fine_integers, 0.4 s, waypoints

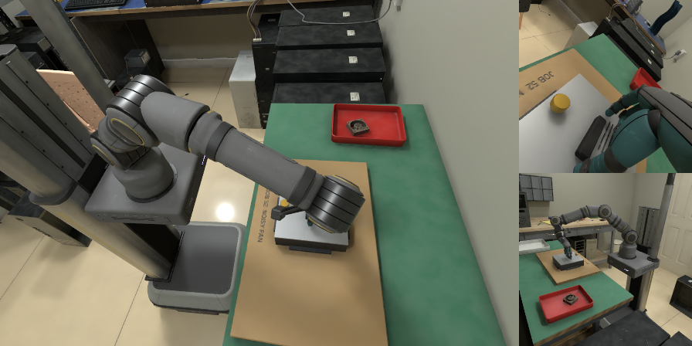R 505 -103 77, -7 1 -100, 7 100 0, 48, tips 12 -2 104, 12 80 105, 5 36 62. Base. Camera 474 -395 574, -15 60 -79, 99 10 -11
50464,-10286,7746,-1052,-30683,-43,4769,1245,-190,10442,1215,8034,10518,536,3644,6169,0,0,0

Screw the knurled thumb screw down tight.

50414,-10353,10294,-1091,-31401,-24,4793,1250,-153,10442,1220,8056,10515,537,3656,6178,3,7,0
